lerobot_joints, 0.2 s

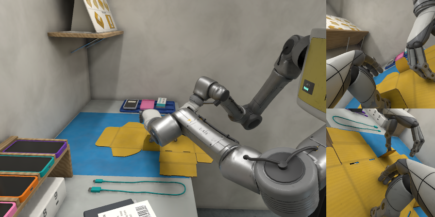R joints 13 21 -23 128 21 -90 13, 536 -164 868, 1 0 -100, 89 46 1, 66, tips 12 10 134, 25 92 135, 7 92 135, -11 93 131. L joints 51 31 -58 93 83 -20 -25, 673 -95 926, 19 -58 -79, -25 75 -61, 67, tips 12 -9 134, 25 -92 136, 7 -92 135, -11 -93 131. Torso joints 745. Base. Camera 633 731 1316, -1 -94 -34, -100 0 3
{"right_j1.pos": 13.0, "right_j2.pos": 21.1, "right_j3.pos": -23.3, "right_j4.pos": 127.6, "right_j5.pos": 20.7, "right_j6.pos": -90.4, "right_j7.pos": 13.0, "right_grip.pos": 64, "right_thumb_x.pos": 11.9, "right_thumb_y.pos": 9.7, "right_thumb_z.pos": 133.8, "right_index_x.pos": 24.6, "right_index_y.pos": 91.8, "right_index_z.pos": 135.2, "right_middle_x.pos": 6.6, "right_middle_y.pos": 91.9, "right_middle_z.pos": 135.3, "right_ring_x.pos": -11.2, "right_ring_y.pos": 92.9, "right_ring_z.pos": 131.3, "left_j1.pos": 51.0, "left_j2.pos": 31.1, "left_j3.pos": -57.7, "left_j4.pos": 93.1, "left_j5.pos": 83.3, "left_j6.pos": -20.4, "left_j7.pos": -24.9, "left_grip.pos": 65, "left_thumb_x.pos": 11.7, "left_thumb_y.pos": -8.8, "left_thumb_z.pos": 133.9, "left_index_x.pos": 24.6, "left_index_y.pos": -91.7, "left_index_z.pos": 135.6, "left_middle_x.pos": 6.7, "left_middle_y.pos": -92.4, "left_middle_z.pos": 135.4, "left_ring_x.pos": -11.2, "left_ring_y.pos": -92.9, "left_ring_z.pos": 131.3, "t1.pos": 744.8, "forward.pos": 0.0, "left.pos": 0.0, "turn_left.pos": 0.0}

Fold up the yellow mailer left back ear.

{"right_j1.pos": 12.6, "right_j2.pos": 21.1, "right_j3.pos": -23.4, "right_j4.pos": 127.1, "right_j5.pos": 20.7, "right_j6.pos": -89.8, "right_j7.pos": 12.8, "right_grip.pos": 63, "right_thumb_x.pos": 11.8, "right_thumb_y.pos": 9.6, "right_thumb_z.pos": 133.6, "right_index_x.pos": 25.4, "right_index_y.pos": 91.8, "right_index_z.pos": 135.3, "right_middle_x.pos": 6.7, "right_middle_y.pos": 92.5, "right_middle_z.pos": 135.3, "right_ring_x.pos": -11.2, "right_ring_y.pos": 92.4, "right_ring_z.pos": 131.3, "left_j1.pos": 51.0, "left_j2.pos": 27.7, "left_j3.pos": -58.8, "left_j4.pos": 90.5, "left_j5.pos": 80.2, "left_j6.pos": -19.2, "left_j7.pos": -23.5, "left_grip.pos": 63, "left_thumb_x.pos": 11.7, "left_thumb_y.pos": -10.7, "left_thumb_z.pos": 134.0, "left_index_x.pos": 24.6, "left_index_y.pos": -91.8, "left_index_z.pos": 135.6, "left_middle_x.pos": 6.7, "left_middle_y.pos": -92.5, "left_middle_z.pos": 135.4, "left_ring_x.pos": -11.2, "left_ring_y.pos": -93.3, "left_ring_z.pos": 131.3, "t1.pos": 745.0, "forward.pos": -0.1, "left.pos": 0.0, "turn_left.pos": 0.0}
